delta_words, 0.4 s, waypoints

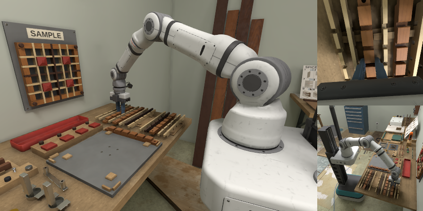R -218 343 910, 0 100 1, 88 1 -47, 22. Base. Camera 361, 0 31 95, 100 -1 0

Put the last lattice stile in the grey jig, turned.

R up 13 close 21 B500500500
